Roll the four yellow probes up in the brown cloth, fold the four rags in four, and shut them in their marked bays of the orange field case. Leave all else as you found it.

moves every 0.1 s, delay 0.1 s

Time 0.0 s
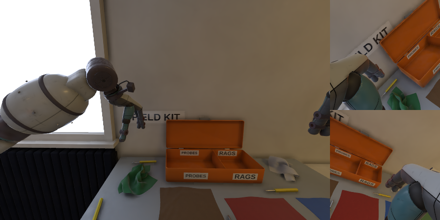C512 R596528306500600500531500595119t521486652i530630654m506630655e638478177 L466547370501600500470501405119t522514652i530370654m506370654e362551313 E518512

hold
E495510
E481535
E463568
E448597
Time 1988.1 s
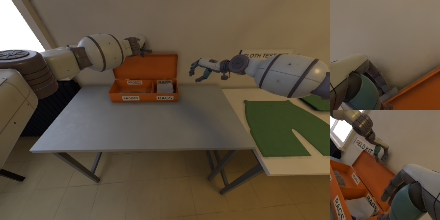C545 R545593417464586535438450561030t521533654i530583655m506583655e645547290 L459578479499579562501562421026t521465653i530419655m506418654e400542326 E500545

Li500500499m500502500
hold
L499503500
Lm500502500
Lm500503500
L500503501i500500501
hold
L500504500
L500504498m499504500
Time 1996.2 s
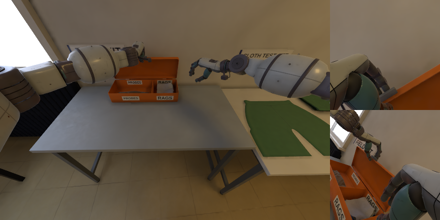C545 R545593417464586535438450561030t521533654i530583655m506583655e645547290 L459581463500575566501566425025t521465653i530419655m506419655e385550318 E500545

L500501497
L500501495e497498498
L500500494501500500500e496498498
L499500494
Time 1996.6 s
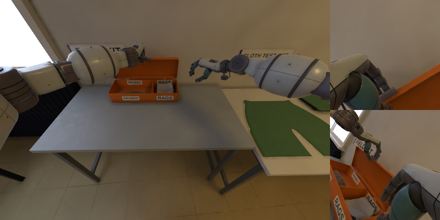C545 R545593417464587535438450561030t521533654i530583655m506583655e645547290 L459582462500575566501566425025t521465653i530419655m506419655e384550317 E500545

L500502494501500501500
L500501494
L501502494
L500502494
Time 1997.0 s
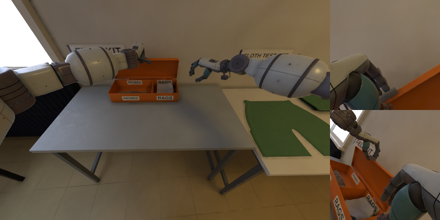C545 R545593417464586535438450561030t521533654i530583655m506583655e645547290 L459582459500574567500567426025t521465653i530419655m506419655e382550316 E500545

L500502494501500500500
L499503495
L500504495
L500503495
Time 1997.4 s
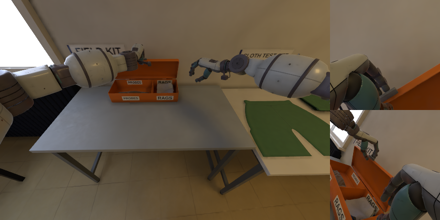C545 R545593417464587535438450561030t521533654i530583655m506583655e645547290 L459583457500574568500568426025t521465653i530419655m506419655e381551315 E500545

L500503494
L500503494501500500500
L500503494
L501503495
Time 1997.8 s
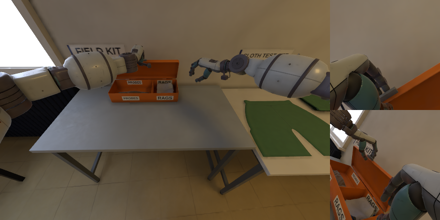C545 R545593417464586535438450561030t521533654i530583655m506583655e645547290 L459584454500573568500568427025t521465653i530419655m506419655e379553314 E500545

L500503495
L500504495501500500500
L499504495e497500498
L500504495
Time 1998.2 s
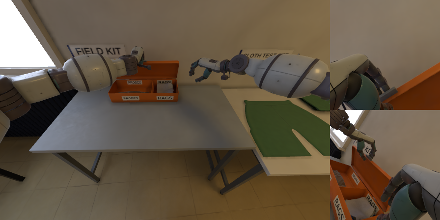C545 R545593417464586535438450561030t521533654i530583655m506583655e645547290 L459585452500572569500569428025t521465653i530419655m506419655e378554313 E500545

L500502495
L500503494
L500503495501500500500
L500504495
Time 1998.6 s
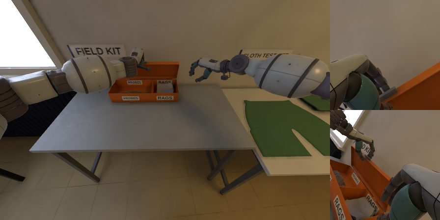C545 R545593417464586535438450561030t521533654i530583655m506583655e645547290 L459586450500572569500569428025t521465653i530419655m506419655e377554312 E500545

L501504495
L500503495
L500503495501500500500
L500504495
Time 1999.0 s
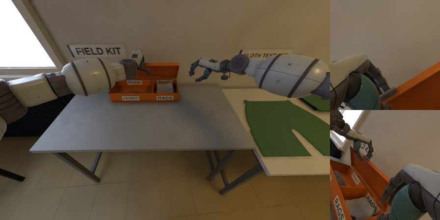C545 R545593417464586535438450561030t521533654i530583655m506583655e645547290 L459588448500572570500570428025t521465653i530419655m506420655e376555311 E500545

L500504495
L500504495
L500504495501500500500
L500505495
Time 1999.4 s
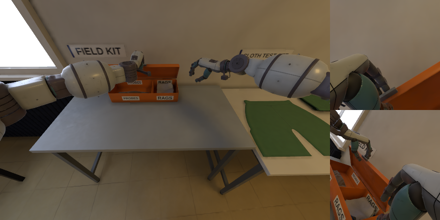C545 R545593417464586535438450561030t521533654i530583655m506583655e645547290 L459589446500571571500571429025t521465653i530419655m506420655e375557310 E500545

L500505495
L500504496
L500504496501500500500
L500505496m500499500
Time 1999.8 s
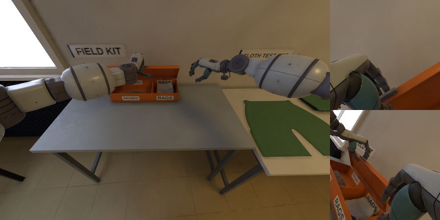C545 R545593417464586535438450561030t521533654i530583655m506583655e645547290 L459590444500570571500571430025t521465653i530419655m506420655e373558309 E500545

L500505496e499501499
L500505496e499500499
L500505496501500500500e498501498
L500505495
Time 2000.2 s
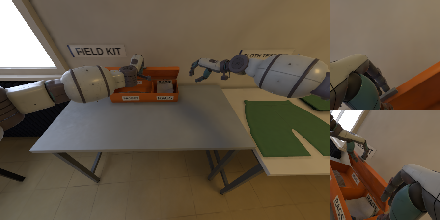C545 R545593417464586535438450561030t521533654i530583655m506583655e645547290 L459592442500569572500572431025t521465653i530419655m506420654e373559308 E500545

L500505496501500500500
L500505497
L500505496501500500500
L500505496
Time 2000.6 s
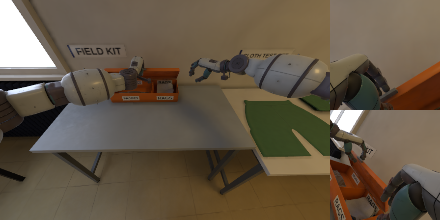C545 R545593417464586535438450561030t521533654i530583655m506583655e645547290 L459594440500568573500573432025t521465653i530419655m506420654e372560307 E500545

L500505497501500500500
L500505497501500500500
L500506496501500500500m500499501
L500506496501500500500
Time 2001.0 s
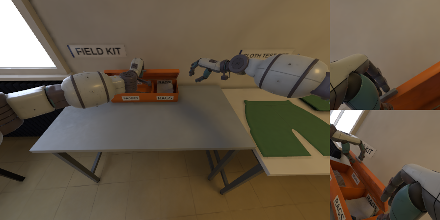C545 R545593417464586535438450561030t521533654i530583655m506583655e645547290 L459595438499567574500574433025t521465653i530419655m506420654e371562306 E500545

L500505497501500500500
L500505497501500500500
L500506497501500500500m500498501
L500506496501500500500
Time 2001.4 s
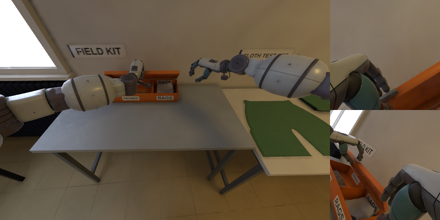C545 R545593417464586535438450561030t521533654i530583655m506583655e645547290 L459597436499566576500576434025t521465653i530419655m506420654e370564305 E500545

L500506497501500500500
L500505497501500500500
L500505497501500500500
L500506497501500500500e499501499
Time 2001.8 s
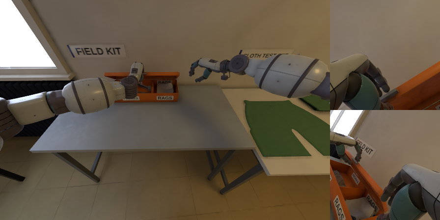C545 R545593417464586535438450561030t521533654i530583655m506583655e645547290 L459599434499564577500577436025t521465653i530419655m506420654e370566304 E500545

L499506497501500499500
L499506497502500500500
L499506497
L500506497501500500500
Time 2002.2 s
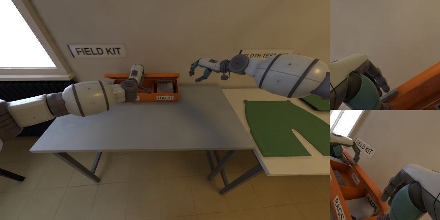C545 R545593417464586535438450561030t521533654i530583655m506583655e645547290 L459601433499562578500578438025t521465653i530419655m506420654e369567303 E500545

L500506498m499498502
L500506498501500500500
L500506498501500500500
L499507498501500500500m500497501
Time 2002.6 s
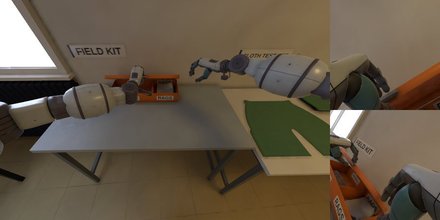C545 R545593417464586535438450560030t521533654i530583655m506583655e645547290 L459603432499561579500579439025t521465653i530419655m505420655e369569303 E500545

L499507498501500500500
L499507498501500500500m500496501
L500507499501500500500m500496501
L500507499501500500500
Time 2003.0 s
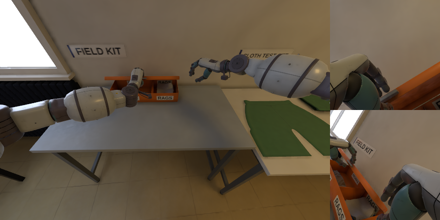C545 R545593417464586535438450561030t521533654i530583655m506583655e645547290 L459605430499560580500580440025t521465653i530419655m506420655e369571302 E500545

L500507499
L499507498501500500500
L499507498e500501499
L500507499501500500500e500501500
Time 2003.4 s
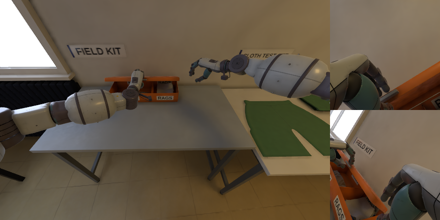C545 R545593417464586535438450561030t521533654i530583655m506583655e645547290 L459607429499558581500581442025t521465653i530419655m506419654e369573301 E500545

L500505500
L500506499m500499500
L500501499501500500500m500502499
Lt500498500
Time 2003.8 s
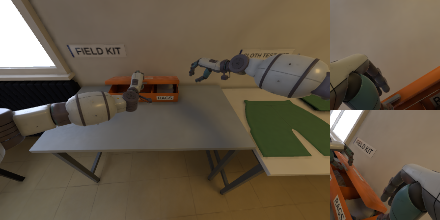C545 R545593417464586535438450561030t521533654i530583655m506583655e645547290 L459609428499558582500582442027t521466654i530419655m506417655e369574300 E500545

L500501499
L500500500m500501500
Lt500498499
L500500500t500498499
L500501499
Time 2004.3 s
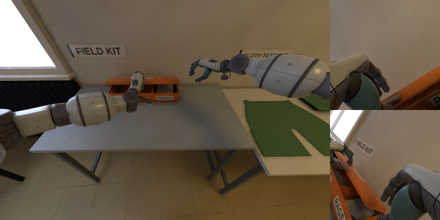C545 R545593417464587535438450561030t521533654i530583655m506583655e645547290 L459609428499557582500582443026t521465653i530419655m506419655e369574300 E500545

L500502499
L500504499
L500506499
L500507498501500499500
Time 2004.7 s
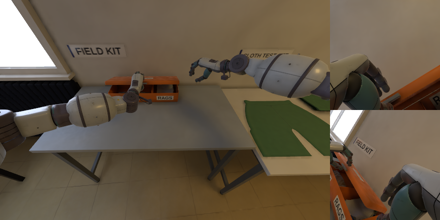C545 R545593417464587535438450561030t521533654i530583655m506583655e645547290 L459610427499557582500582443025t522464653i530419655m506419655e369575300 E500545

L500506498
L500506499
L500505499
L500506499
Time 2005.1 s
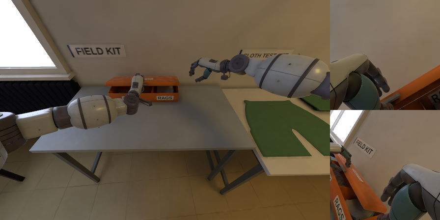C545 R545593417464587535438450561030t521533654i530583655m506583655e645547290 L459613427500556583501583444025t521464653i530419655m506419655e369576300 E500545

L500506499
L500506499e501500500
L500507499501500500500e501500500
L500506499
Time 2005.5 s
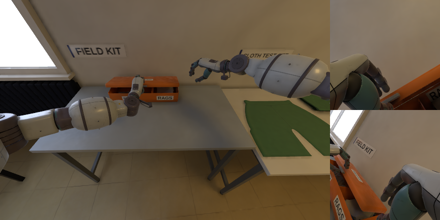C545 R545593417464586535438450560030t521533654i530583655m506583655e645547290 L459616426500556583501583444025t521464653i530419655m506419655e369578300 E500545

L500507499
L500506499
L500506499
L500506499t500499501
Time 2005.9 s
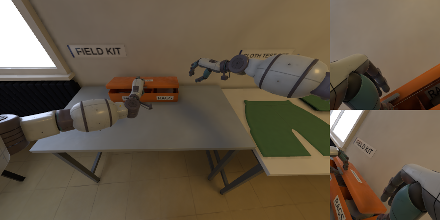C545 R545593417464587535438450561030t521533654i530583655m506583655e645547290 L459618426500556583501583444025t521464653i530419655m506419655e370579299 E500545

L500505499
L501505499
L501506499501500500500
L500506499t500499499
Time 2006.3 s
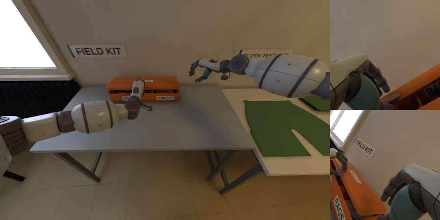C545 R545593417464587535438450561030t521533654i530583655m506583655e645547290 L459621426500556583501583444025t521465654i530419655m506419655e370580299 E500545

L500507499
L500506500
L500506499
L500505499
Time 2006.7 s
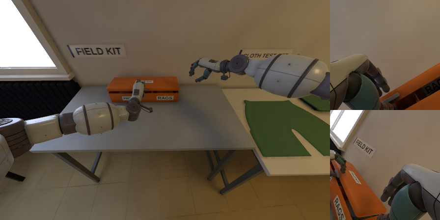C545 R545593417464587535438450561030t521533654i530583655m506583655e645547290 L459624425500555583501583445025t521465653i530419655m506419655e371582298 E500545

L500505499
L500505500501500500500
hold
L500502500e500498502
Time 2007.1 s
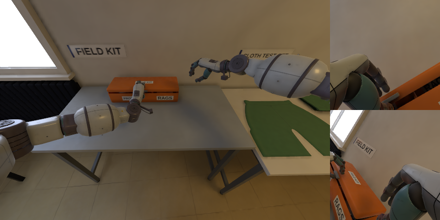C545 R545593417464587535438450561030t521533654i530583655m506583655e645547290 L459625425500554584501584446025t521465653i530419655m506419655e371583298 E500545

hold
hold
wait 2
L500501500
L500502500
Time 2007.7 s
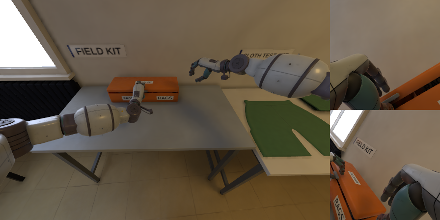C545 R545593417464587535438450561030t521533654i530583655m506583655e645547290 L459625425500554584501584446025t521465653i530419655m506419655e371583299 E500545

L500503499
L500503499t500498499
L500503500
L500502500
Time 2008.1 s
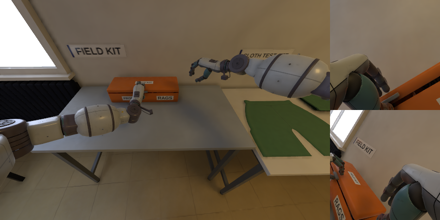C545 R545593417464587535438450561030t521533654i530583655m506583655e645547290 L459626425500554584501584446025t521464653i530419655m506419655e371583298 E500545

L500502500
L500503500t500499500
L500503500
L500503499
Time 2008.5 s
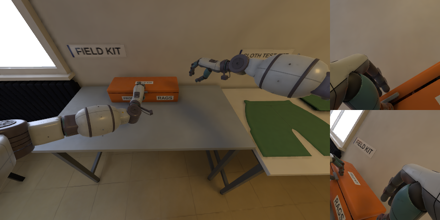C545 R545593417464587535438450561030t521533654i530583655m506583655e645547290 L459627425500554584501584446024t521464653i530419655m506419655e372584299 E500545

L500503500500500501500t500499500
L500503500
L500502500
L500503500
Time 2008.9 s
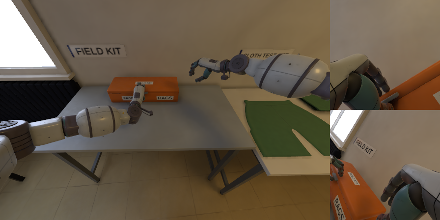C545 R545593417464587535438450561030t521533654i530583655m506583655e645547290 L459629425499554584500584446025t521464653i530419655m506419655e372585298 E500545

L500504500i500501499
L500505500
L500505500t500501500m500502499
L500500501
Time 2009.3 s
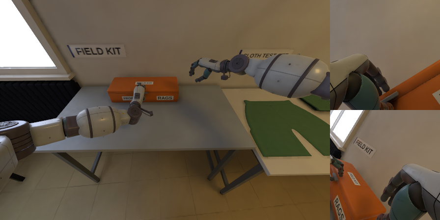C545 R545593417464586535438450561030t521533654i530583655m506583655e645547290 L459629425499554584500584446025t521464653i530418655m506418655e372585299 E500545

Li500503499m500504499
hold
Li500503500
hold
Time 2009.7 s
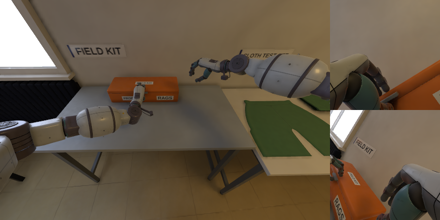C545 R545593417464587535438450561030t521533654i530583655m506583655e645547290 L459629425499554584500584446025t521465653i530419654m506419655e372585298 E500545

Lm500503499
L500502500
L500505500
L500506500
L500507500
hold
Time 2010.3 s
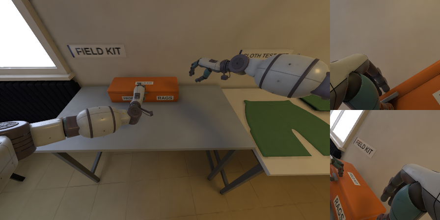C545 R545593417464586535438450560030t521533654i530583655m506583655e645547290 L459629425499554584500584446026t521465653i530419655m506418655e372585299 E500545

L500507501m501505499
L500507501
L500508501m501506499
Li499504499m500507499
